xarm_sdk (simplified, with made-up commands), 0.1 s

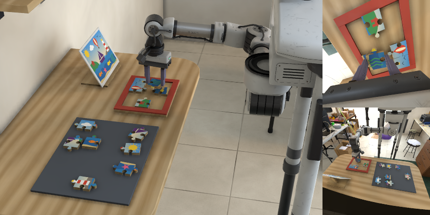R 626 -358 65, 0 0 -100, 98 -18 0, 48. Base. Camera 312 1278 1030, 15 -83 -54, -99 -17 -2
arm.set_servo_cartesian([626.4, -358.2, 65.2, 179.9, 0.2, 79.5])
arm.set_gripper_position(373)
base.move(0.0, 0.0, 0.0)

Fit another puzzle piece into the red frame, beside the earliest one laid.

arm.set_servo_cartesian([608.9, -394.8, 61.1, 179.9, 0.2, 86.5])
arm.set_gripper_position(295)
